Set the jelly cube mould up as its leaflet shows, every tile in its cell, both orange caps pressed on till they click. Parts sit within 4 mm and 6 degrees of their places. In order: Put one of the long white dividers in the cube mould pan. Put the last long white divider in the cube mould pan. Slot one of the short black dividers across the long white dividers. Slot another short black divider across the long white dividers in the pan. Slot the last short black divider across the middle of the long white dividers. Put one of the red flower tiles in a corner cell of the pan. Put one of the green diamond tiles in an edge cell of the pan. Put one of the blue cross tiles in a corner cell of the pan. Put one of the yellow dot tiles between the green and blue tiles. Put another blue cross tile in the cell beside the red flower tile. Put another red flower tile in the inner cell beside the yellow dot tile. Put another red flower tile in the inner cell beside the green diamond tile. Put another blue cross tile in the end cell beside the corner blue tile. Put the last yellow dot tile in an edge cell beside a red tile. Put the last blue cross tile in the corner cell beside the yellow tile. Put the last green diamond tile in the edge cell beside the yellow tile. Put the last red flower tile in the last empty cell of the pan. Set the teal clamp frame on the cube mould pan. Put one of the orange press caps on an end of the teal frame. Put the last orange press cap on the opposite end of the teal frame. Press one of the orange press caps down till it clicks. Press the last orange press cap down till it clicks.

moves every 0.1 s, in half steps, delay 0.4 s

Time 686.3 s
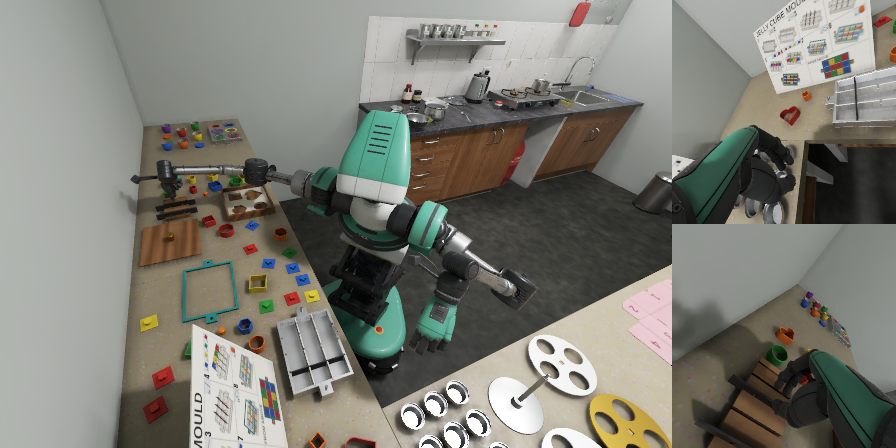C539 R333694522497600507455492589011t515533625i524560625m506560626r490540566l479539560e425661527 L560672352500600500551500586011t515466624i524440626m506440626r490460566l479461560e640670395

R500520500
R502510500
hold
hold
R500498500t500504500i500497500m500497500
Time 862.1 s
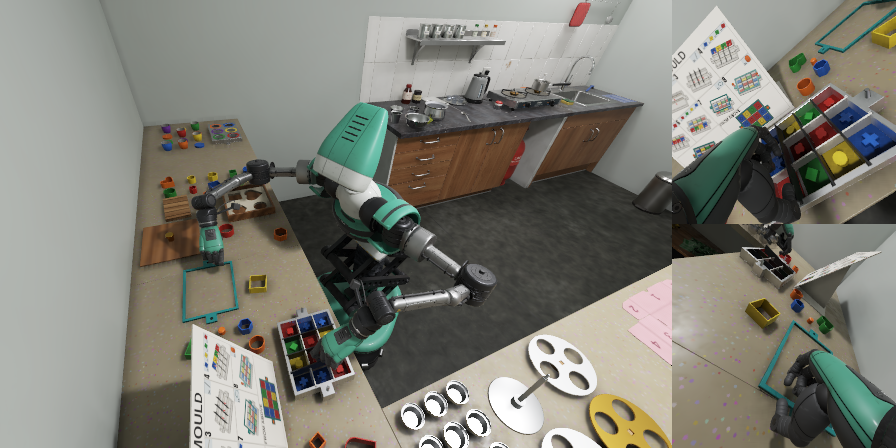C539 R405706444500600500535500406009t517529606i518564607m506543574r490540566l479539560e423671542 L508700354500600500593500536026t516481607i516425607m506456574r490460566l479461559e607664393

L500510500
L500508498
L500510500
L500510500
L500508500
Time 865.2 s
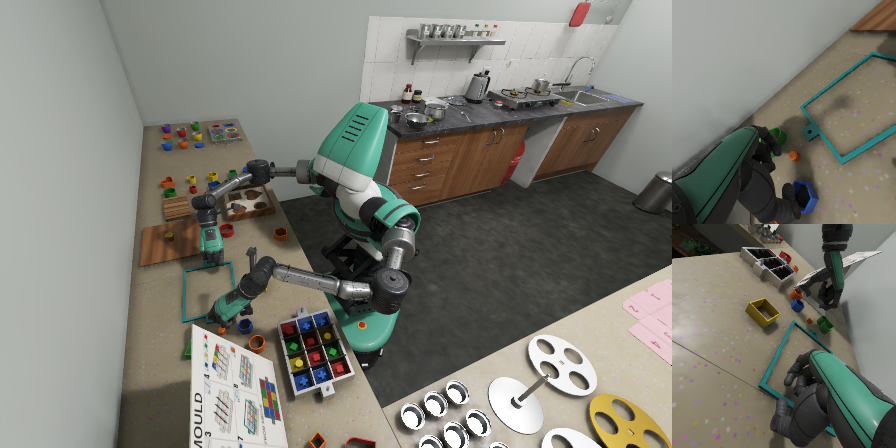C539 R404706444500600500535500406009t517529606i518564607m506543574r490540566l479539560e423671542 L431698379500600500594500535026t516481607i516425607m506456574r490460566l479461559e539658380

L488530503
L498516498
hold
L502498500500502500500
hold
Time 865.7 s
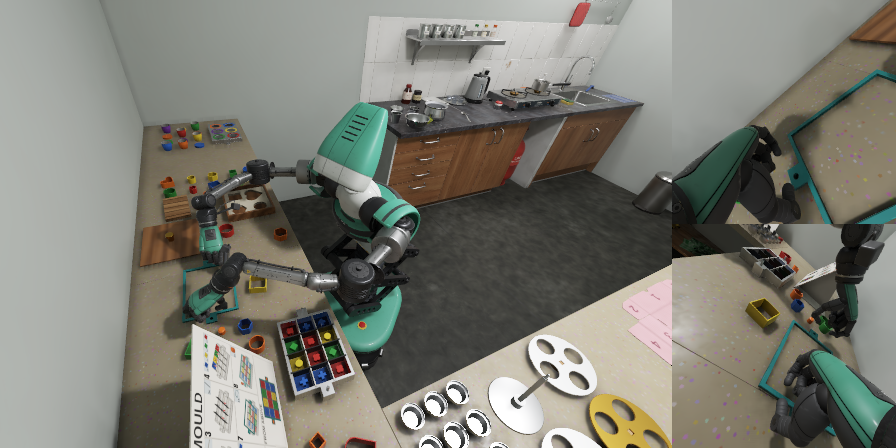C539 R404706444500600500535500406009t517529606i518564607m506543574r490540566l479539560e423671542 L412704386500600500594500535026t516481607i516425607m506456574r490460566l479461559e520661389

hold
R506508501 L506510501
R508518501 L512520501
R506526501 L510528501e511506493
R502526500 L504528500e504504496
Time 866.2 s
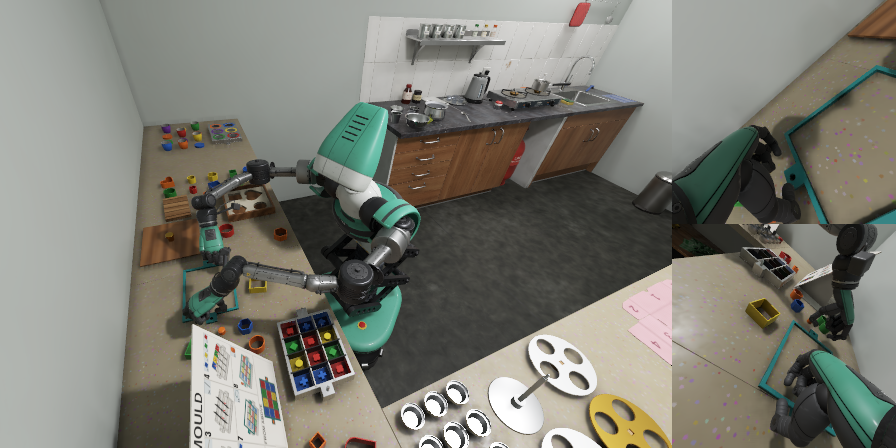C539 R404706444500600500535500406009t517529606i518564607m506543574r490540566l479539560e423671542 L412706386500600500594500535026t516481607i516425607m506456574r490460566l479461559e520662389

R500520502 L500520498
R500510502 L500512500
R500502500
hold
hold
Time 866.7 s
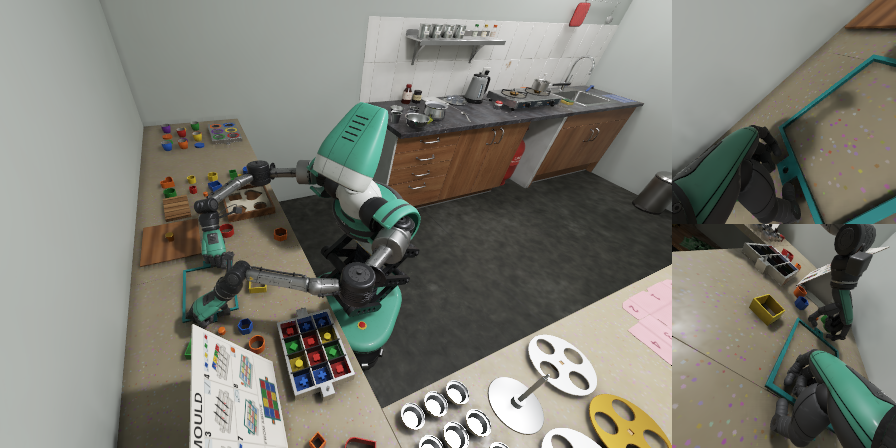C539 R406711444500600500535500406009t517529606i518564607m506543574r490540566l479539560e424673543 L414712386500600500594500535026t516481607i516425607m506456574r490460566l479461559e522663387

Rt500502501i500498501 Lt500498500i500503500
Rt500505501i500496501 Lt500495500i500505500
Lt501495500
Rt500504500i500495501 Li501505500
Ri500495500 Li501505500
Li501505500
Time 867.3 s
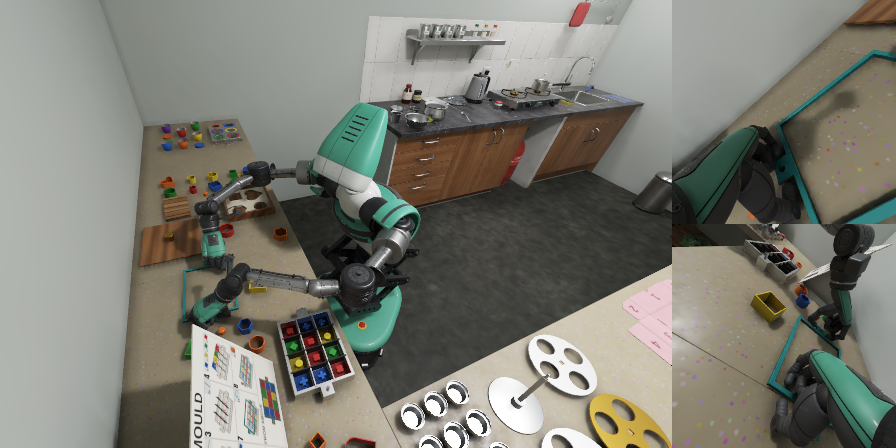C539 R405713444500600500535500406009t517530606i518564607m506543574r490540566l479539560e424673543 L414713386500600500594500535025t516481607i517425607m506456574r490460566l479461559e522664387

Rt500502500i500495500 Lt500502500i500501500
Ri500495500 Lt500498499i500502499m500500499r500500499l500500499
Rt500500499 Lt500494498i501504498m500500497r500500497l500500497
Ri500499499 Lt500492497i501506497
Rt501503497i501497497m500500498r500501498l500500498 Lt500494498m500500497r500500497
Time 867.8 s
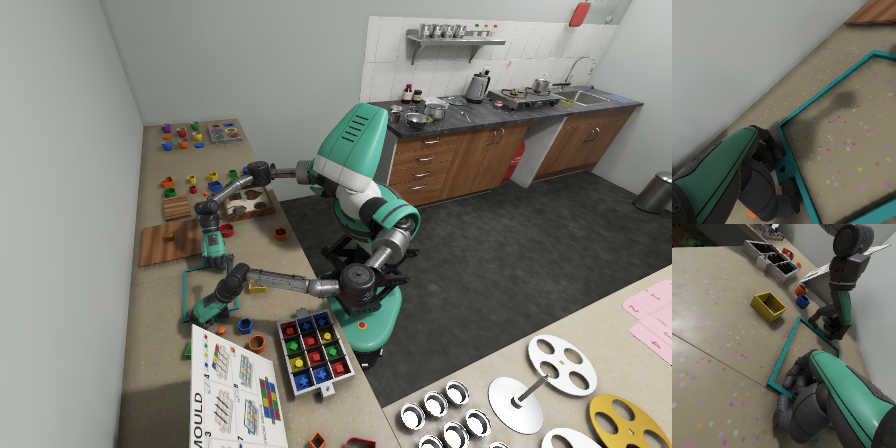C539 R406712444500600500535500406001t517535607i518558608m506543574r490540566l479539560e424673543 L414713386500600500594500535017t517477607i517432608m506456574r490460566l479461559e522664387

Rt501507496i501494496m500500497r500500497l501500497 Lt500492498i501508497m500500497r500500497l501500498
R500500502m500500497 L500496500m500500497l501499498
R500486502i501493497m500500497r500500497l501501497 L500484500m500500497r500500497l500499498
R500470502m500500497r500500497 L500468498m500500497r500500497l500500498
R500446500m500500497l500500498e498474498 L502446498
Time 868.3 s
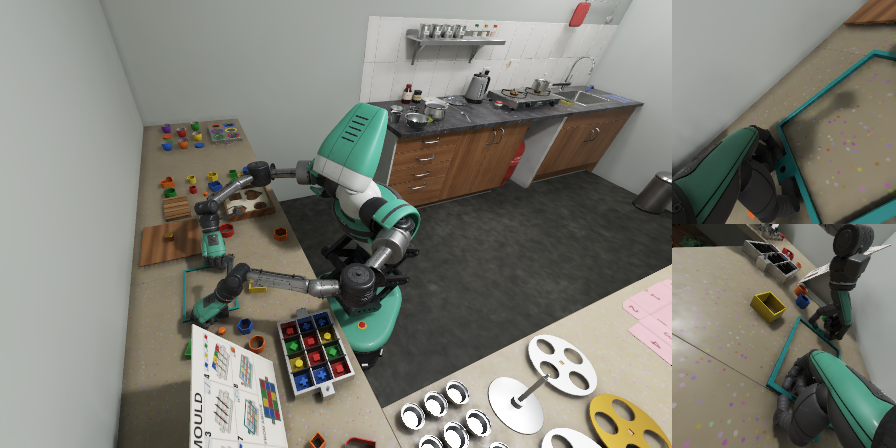C539 R406713444500600500535500406000t517535606i519556607m506543574r490540566l479539559e424673543 L414713386500600500594500535016t517475606i518433607m506456571r490460563l479460557e522664387

R502434500m500500497r500500497l500500498 L502432498498500500500m500500497r500499497l500500498
R502440500t501506497m500500497l500500498 L502438498
R500460502 L502458500m500500497l500499498
R500480502m500500497r500501498l500501498 L500480500
Lm500499498r499499499l500499499
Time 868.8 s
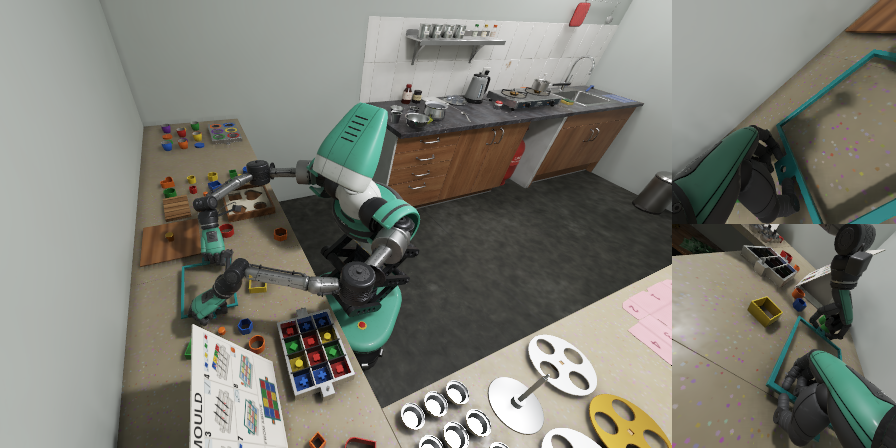C539 R405707444500600500535500406000t518536606i519555607m506544569r490540561l479540555e423671543 L414707386500600500594500534016t517475607i518433607m506456567r490460559l479460554e522662388

hold
Rm500501498r499501498l500501499
R500498500 L500498500r500498499
R500488500 L500486500
R502478500r500502499 L502478500
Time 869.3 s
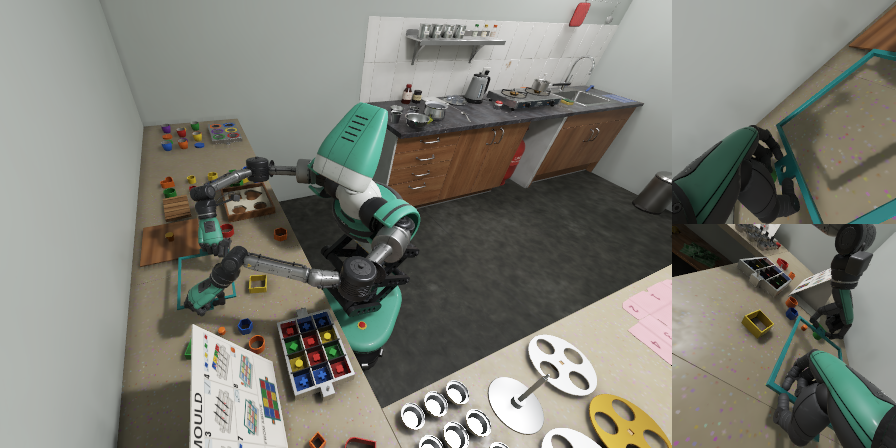C539 R406697444500600500535500406000t518536606i519556608m507544565r490541558l479540552e423667542 L414697386500600499594500534016t518475607i518433607m506456563r490459557l478459551e521658388

R508480501 L510482499
R518490498 L521492496
R543498493 L543498491e543494477
R566502487 L566500485
R582502483 L585502481
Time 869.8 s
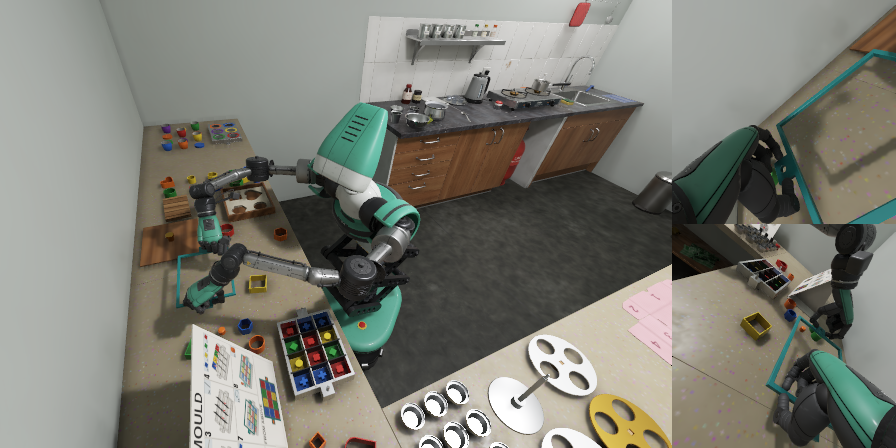C539 R406694444500600500535500406000t518536606i519555608m507545563r490543556l478541551e423666541 L414694386500600499594500534016t517475607i517433607m506455563r490457556l478459551e521657388

R591502482e500494504 L593504480
R593502482498500500500 L593504480
R593502482 L593502480
R593502482t501506498i502492496 L595502480
R595502482 L595502480e593502492
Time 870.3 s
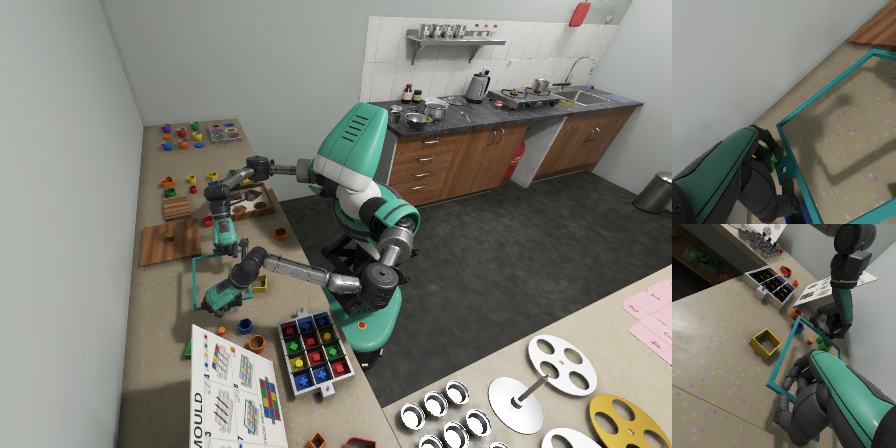C539 R421694440500600500535500406000t518536606i519556608m507545563r490543556l478541551e423666542 L430694383500600499594501534016t518475607i517433607m506455563r490457556l478459551e534657382

R593502482 L595504480
R593502482500500500500 L593502480
R593500480e504484460 L591502478
R589502478e505482456 L589502476
R582502467 L582502465
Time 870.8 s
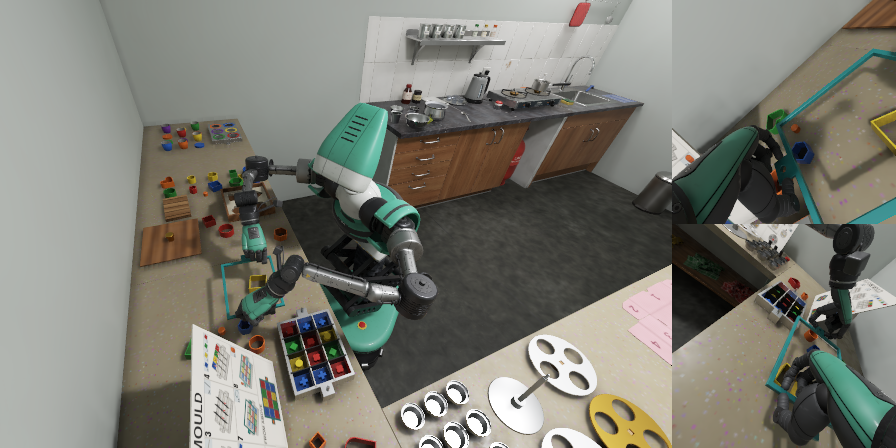C539 R446695435500600499535499406000t518537606i520555608m507545563r490543556l478541551e423665539 L455695378499600498594501534016t518475607i518433607m506455563r490457556l478459551e559659376

R572504452 L574504450
R563502437 L562504434
R556504426 L556504426
R555504424e533488415 L555502422
R555502424 L555502422500498500500
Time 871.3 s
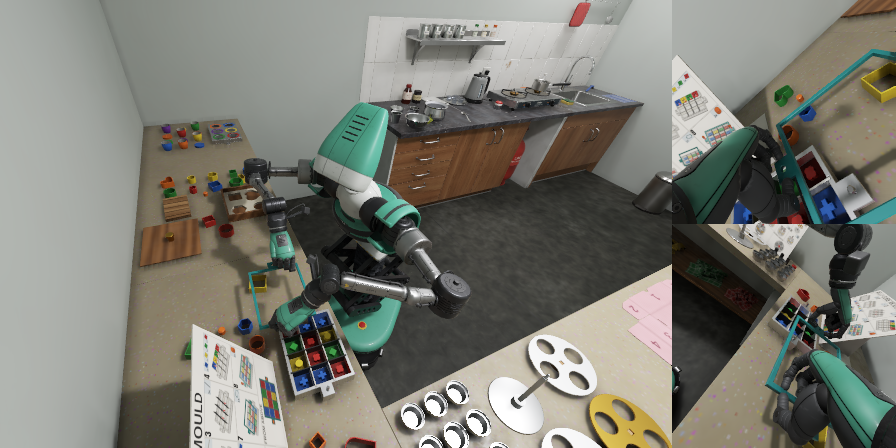C539 R470696428500600499535499406000t518537606i520555608m507545563r490543556l478541551e424662528 L478695370500600498594501534016t518475607i518433607m506455563r490457556l478459551e583662380

R555502424 L555502422
R553504423 L553502423
R550504429 L548502429
R545504439e549484443 L543502436
R531506457t500505497i500492494e534478466 L531504457
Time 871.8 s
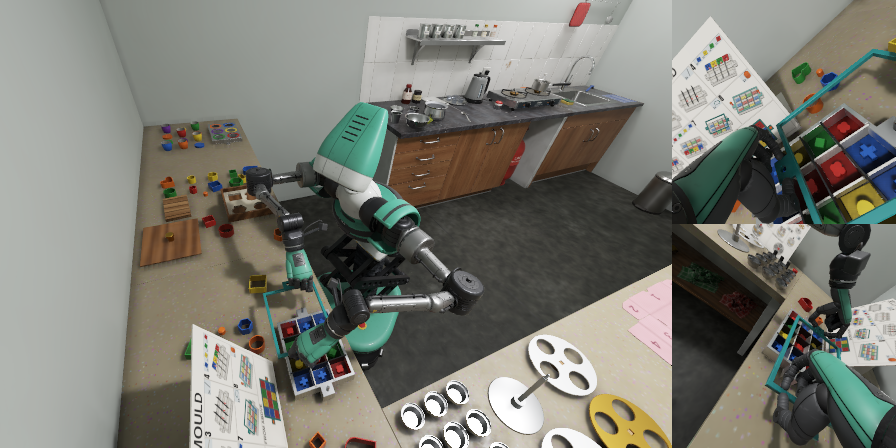C539 R485696408500600500535500406000t518537606i520555608m507545563r490543556l478541551e432659505 L494697350500600499594500535016t518475607i518433607m506455563r490457556l478459551e594663384

R517506478e518484484 L517506476
R505506492e507492495
R502502498 L500500498
hold
hold
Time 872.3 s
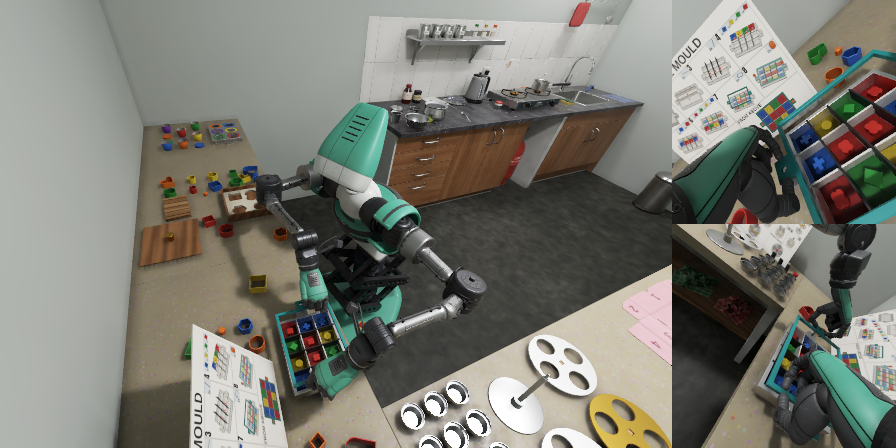C539 R496698392500600500535500406000t518536606i519555608m507545563r490543556l478541551e445657488 L505698334500600499594500535016t518475607i518433607m506455563r490457556l478459551e597664386

hold
R500502500500500498500 L498504500502502498500
R502506500502502496500 L496508500
R504508500 L496510500502502498500
R502508500 L498508500
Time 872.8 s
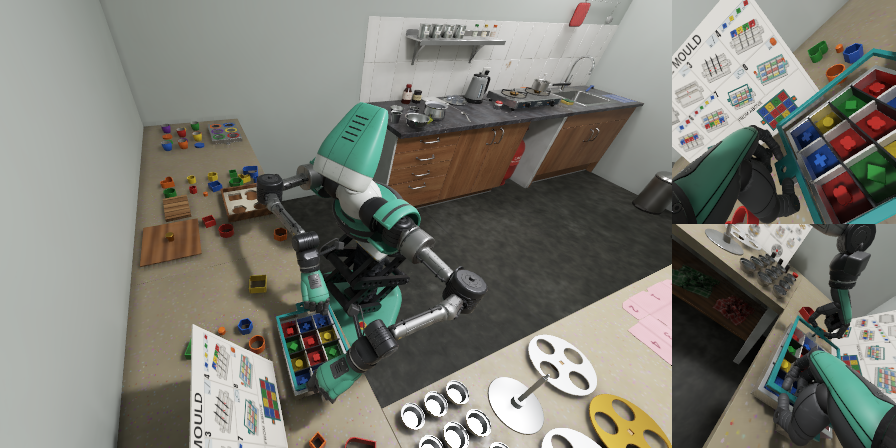C539 R496698391500600499535499406000t517536606i519555608m507545563r490543556l478541551e446656488 L505698333500600498594500535016t518475607i518433607m506455563r490457556l478459551e597664386

R500508502 L500506500
R500508502 L500508502
R500510502 L500510502
R500510500 L500510500
R500510500 L500510500
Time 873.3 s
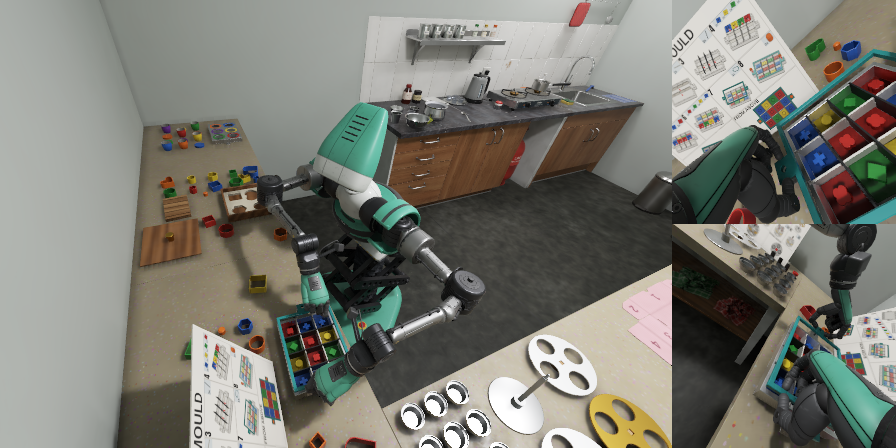C539 R497700391502600500534499406000t517536606i519555607m507545563r490543556l478541551e446657487 L505701333502600500594498534016t518475607i518433607m506455563r490457556l478459551e596664385

R500510502 L500510500
R500510502 L500510500
R500508502 L500506500
hold
L502500500
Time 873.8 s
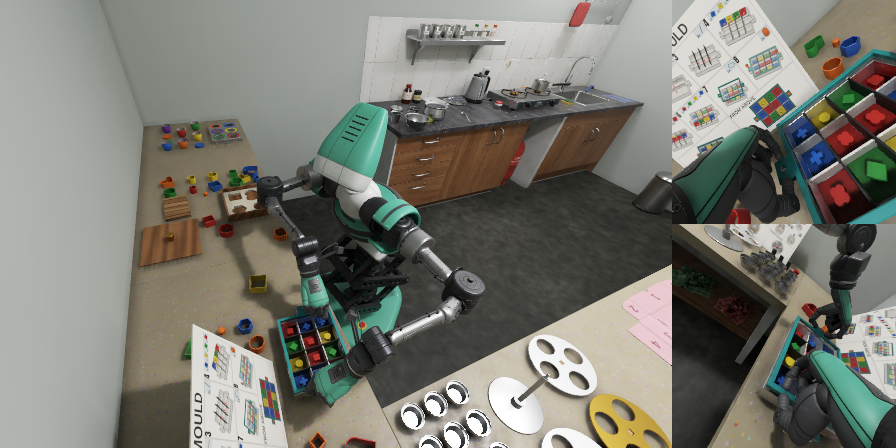C539 R497703391502600500534499406000t517536606i519555607m507545563r490543556l478541551e446658487 L505704333502600500594498534016t518475607i517433607m506455563r490457556l478459551e596664385

hold
Rt501505498 Li501508498
Rt501502499i501496498 Lt499496498i500504499
Rt500499500i500500501 Lt500501500i500500499
Ri500501500 Li500499500
Rt500498500i500502500 Lt500502500i500498500
Rt500497501i500503499 Lt500503500i500497500
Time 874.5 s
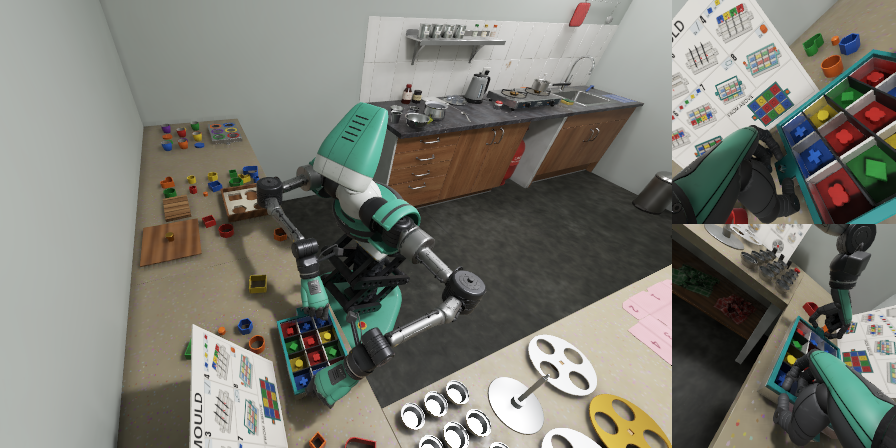C539 R497705391502600500534499406000t517535606i519556608m507545563r490543556l478541551e445659487 L505705333502600500594498534017t518476607i517432608m506455563r490457556l478459551e597664386

Rt500496500i499504500 Lt499504500i499496500
Rt500495501i499506500m500499505r500499502l501498502 Lt499505500i499494500m500501505r500501502l501502502
Rt500497500i499505500m500499506r500498506l501498506 Lm500501506r500502506l500502505
Rm500500506r500498504 Lm500500506r500502504l500501504
Rm500500506r500499506l500499503 Lm500500506r500503504l500501503
R502490500m500500505r500499505l500500502 L500490500m500500506r500501505l500500502
R500478500m500500504l500500502 L500476500
R500470500 L500468502l501500502
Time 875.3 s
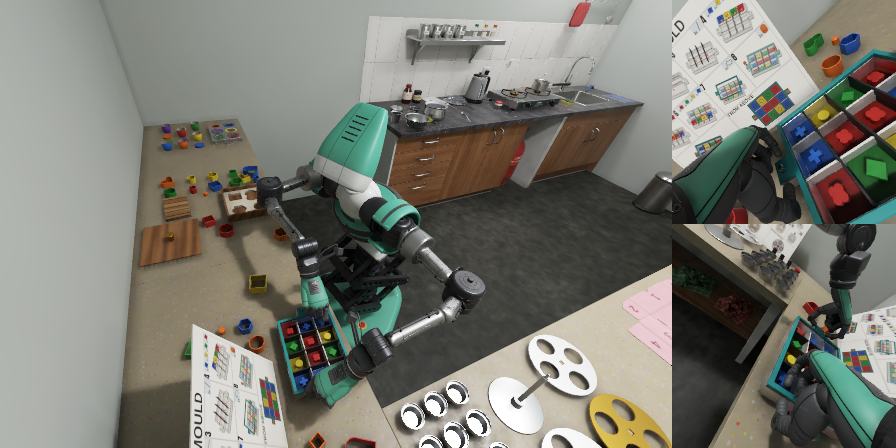C539 R497705391502600500534499406008t517530607i518563608m507544567r490542558l479540553e445659487 L505705333502600500594498534026t517482607i516426608m506456566r490458558l479460553e597664386

R500468500r500500501l500500502 L500466502r500500502
R500476500r500500501 L500474500r500500501l501500502
R500490500m500500501 Ll500500502
hold
hold
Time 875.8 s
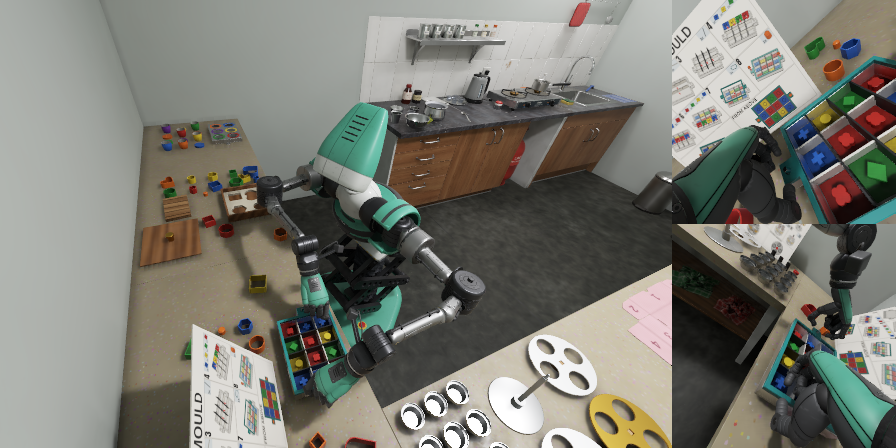C539 R497701391502600500534499406009t517530607i518564608m507544573r490540565l478539558e446658487 L505701333502600500594498534027t517482607i516425608m506456574r490460565l478461557e596664385

hold
Lt500500501i500498502m500500501
Lt500505509i500492511m499499514
Lt501515516i503480517m499487535
Lt497525515i503474513m499457547
Lt497524507i505480505m501446536
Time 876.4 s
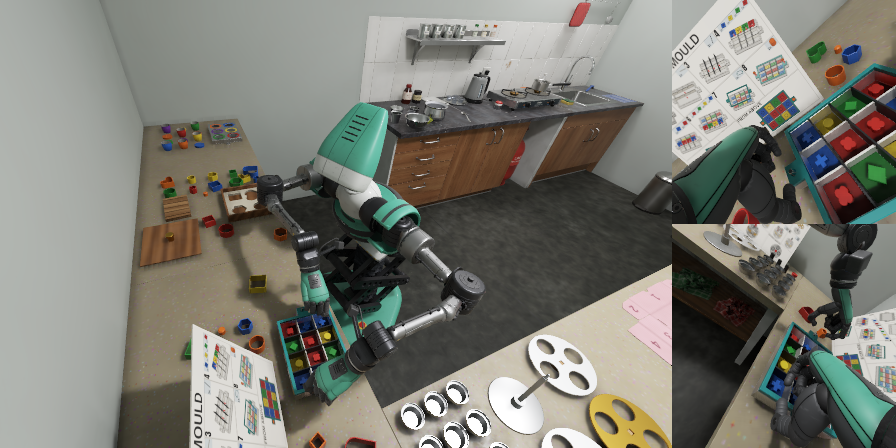C539 R497698391502600500534499406009t517530607i518564608m507544574r490540566l478539559e446657487 L505698333502600500594498534027t517482607i516425608m506456574r490460566l479461559e596664385

Lt499516501i504493501m501455517
Lt500507499i505497500m501472503
hold
hold
hold
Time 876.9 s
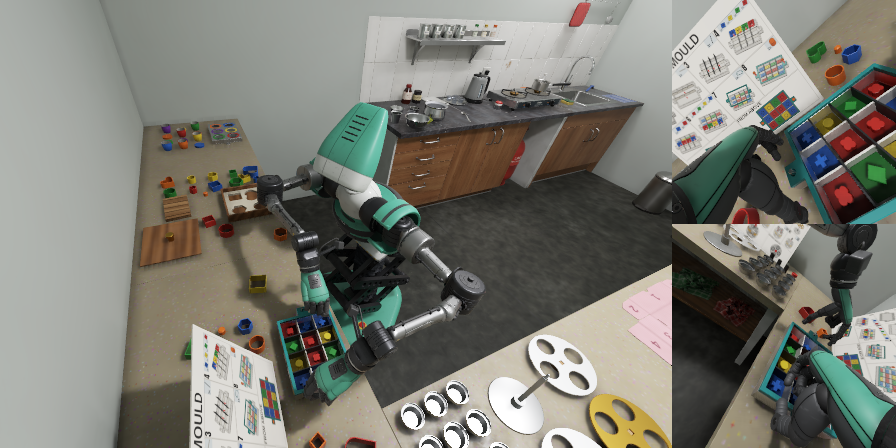C539 R497698391502600500534499406009t517530607i518564608m507544574r490540566l478539559e446657487 L505698333502600500594498534089t515508624i520396624m505413625r490460566l479461559e596664385

Rt500498502i500502504m500500502
Rt501490511i498512513m499502516
Rt501478517i502527517m498519538
Rt499467515i503536512m499549547
Rt500468507i505529504m501558534
Rt498480500i506514499m502541513
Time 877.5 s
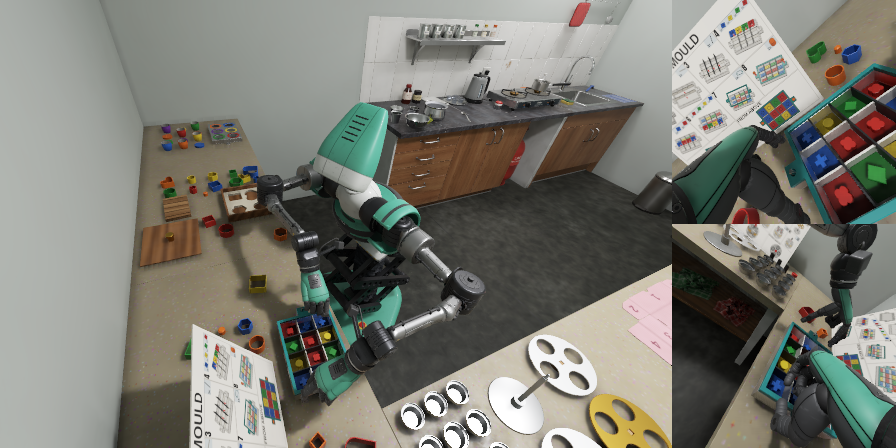C539 R497698391502600500534499406010t517529608i517565610m507543576r490540566l478539559e446657487 L505698333502600500594498534096t515512623i524396625m506394626r490460566l479461559e596664385

Rt498490498i504504499m501522501
hold
hold
R491486511500506500500 L491484513t500494502i500502501m500502500
R477474526500512500500t500503501i500497501m500498500e479474528 L481472530t500488502i500508501m500508500
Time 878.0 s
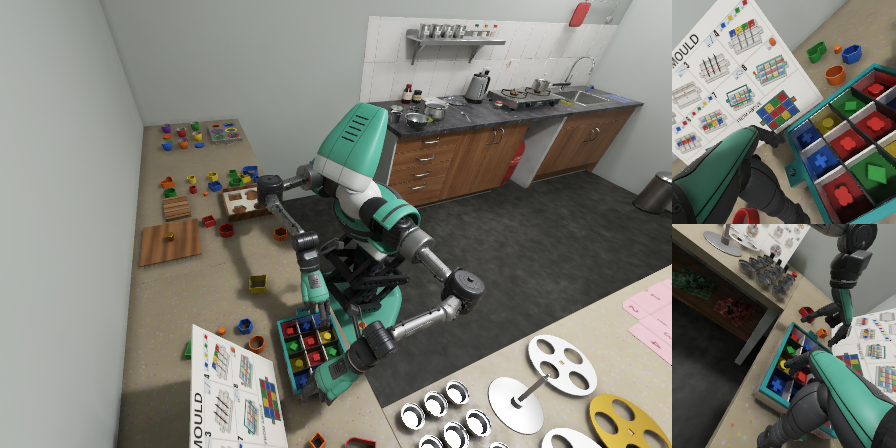C539 R497698391502600500534499406096t517491624i522603625m506600626r490540566l478539559e446657487 L505698333502600500594498534096t515512623i524396625m506394626r490460566l479461559e596664385

R458476550500522500500t500508501i500491501m500492500 L466476557500498500500t500485501i500512500m500511499
R442488568500530500500t500511501i500488501m500489500 L451488577i500511500m500511500
R431496577500534500500t499512501i500488500m500489500 L442496588500498500500t500492499i500509499m500511500
R427500580502536500500t499512500i500490500m500489500e455482582 L438500590500496500500t500490500i500511500m500512500
R429500583502536500500t500512500i500489500m500488500e463478584 L435500583t500486500i500512500m500512500
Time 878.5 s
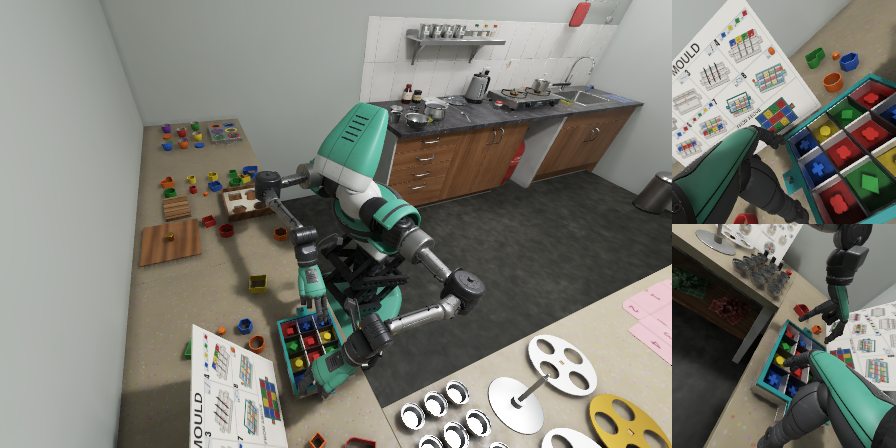C539 R493694395502600500528499404096t515489623i524604625m506605626r490540566l478539559e444654490 L502694337502600500594498534089t515504625i524401626m506399626r490460566l479461559e595663385

R429498583502536502500t500511500i500489500m500488500 L428498573500498502500t500487500i500512500m500512500e452490479
R429500581502538502500t500512500i500490500m500488500 L414498553500498502500t500490500i500512500m500512500e432484476
R429500581502538500500t500511500i500488500m500488500 L402498535500498500500t500491500i500505500m500512500e412484474
R429500583502536500500t500510500i500489500m500488500 L396502527500498500500t500498500i500505500m500505500e402486479
R427502582504536500500t500508500i500494500m500494500 L393500522t500497500i500503500m500504500
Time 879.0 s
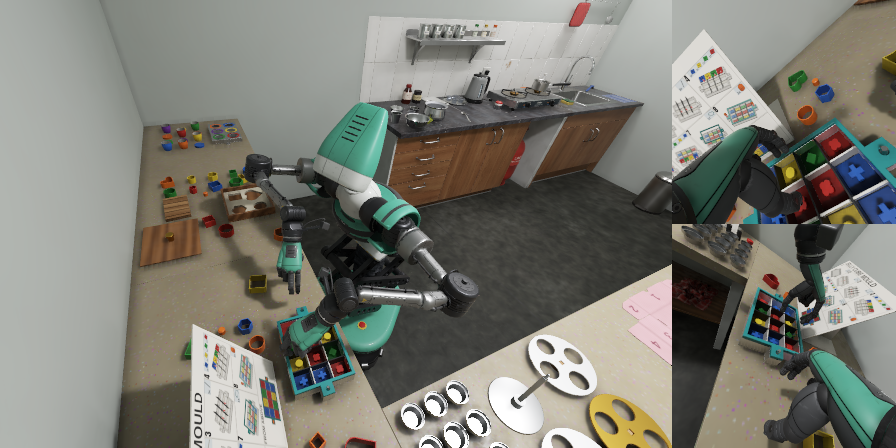C539 R475694416502600499495499400063t515508625i524585626m506587626r490540566l478539559e431649512 L485694360501600500593499537054t515487625i524419625m506417625r490460566l479461559e590663382

R427498580502538500500t500503500i500497500m500496500 L393496522500498502500i500502500
R429500583502538500500t500503500 L395500523t500494499i499504499m500504499r500500499l500500499
R429500583502536500500t500503499i500497499m500496499r500500499 L393500520498498502500t500499500i500501500m500501500r500499500l501500500
R429500581504536500500t500502500i500499500m500499500r500499500 L393502520498498502500r500500501e397490519
R427500580504538500500r500499500e516508578 L403512520t500501500r500500501l500500501e409494524
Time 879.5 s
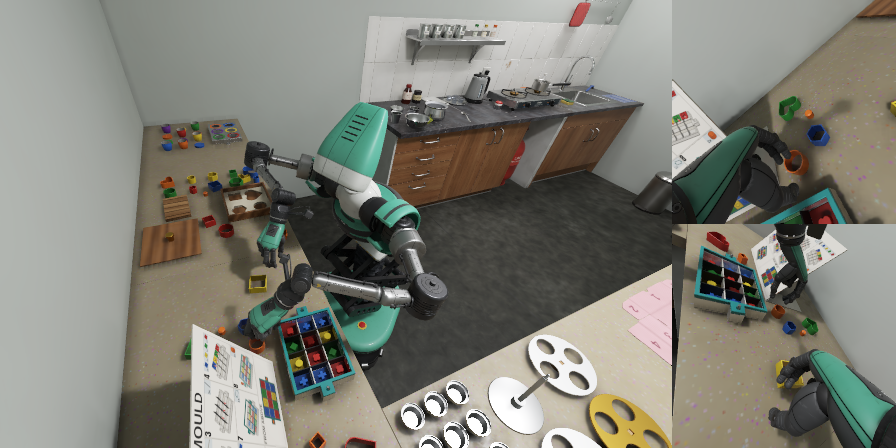C539 R455694438502600499461499408034t515522625i524570626m506571626r490540566l478539559e425648536 L457694369501600500592499538034t515478625i524429625m506429625r490460566l479461559e566659377

R427498580502538500500r500500501e522508577 L418524515500498502500e423504526
R429498581502536502500r500501500e524514573 L445530508
R431500581502536502500e527516567 L474528503
R431500581502536500500 L492518499
R429498581502536500500 L498504500
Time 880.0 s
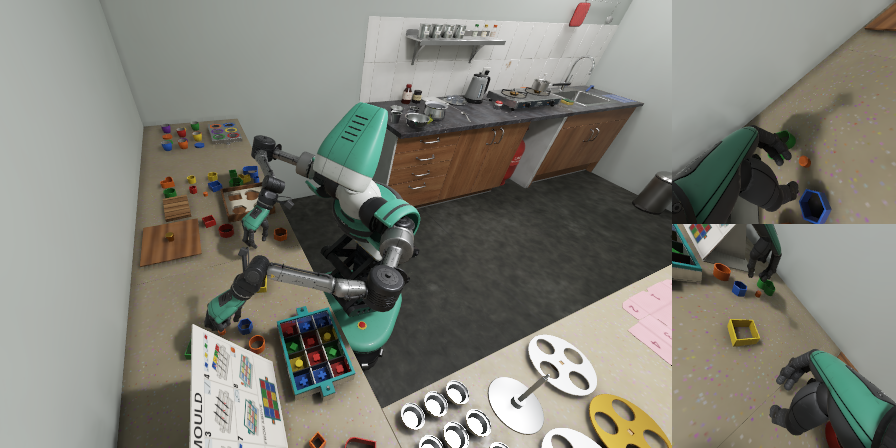C539 R435694460502600499431500427029t515525625i524569626m506569625r490540566l478539559e427651560 L429696375501600500592499540030t515476624i524431625m506431625r490460566l479461560e538657380

R429500581502538500500
R429498581502538500500
R429500581502536500500
R429500579502536502500
R431498579502536502500
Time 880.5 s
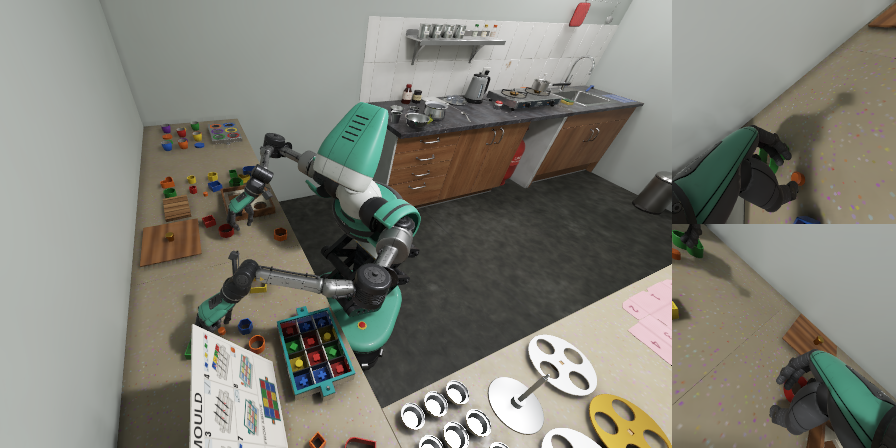C539 R415694483501600498411500455029t515525625i524569626m506569626r490541566l478539559e435656579 L423701376500600500592500540030t515475624i524431625m506431625r490460566l478461560e530659383

R431498581502536500500
R431500581502538500500
R429500579502538502500
R429498579502536502500
R429498579502536500500
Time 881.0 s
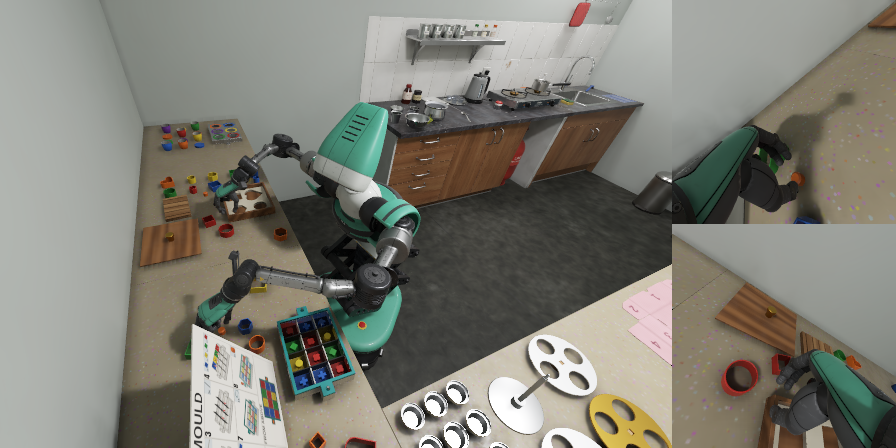C539 R396693505501600499401501488029t515525625i524569626m506569626r490541566l478539559e443661589 L423701376500600500592500540030t515476624i524431625m506431625r490460566l478461560e530659383

R429500581502536500500
R429500581502536502500
R429500579502536502500
R431500577502536502500
R436514571502534502500
